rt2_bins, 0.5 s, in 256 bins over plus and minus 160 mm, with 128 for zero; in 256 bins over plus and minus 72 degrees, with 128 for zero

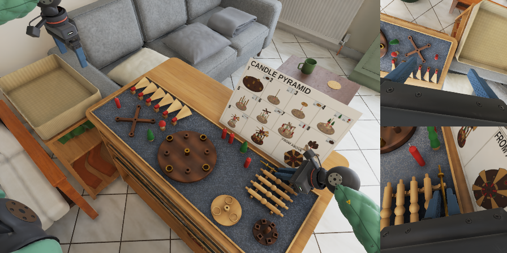R 764 -182 792, 4 71 -70, 100 -5 0, 15. L 519 570 1081, 0 0 -100, 0 100 0, 110. Camera 245 -160 1566, 48 38 -79, 63 -77 2

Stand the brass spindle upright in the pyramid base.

0 128 128 126 128 128 128 255 128 128 128 128 128 128 0
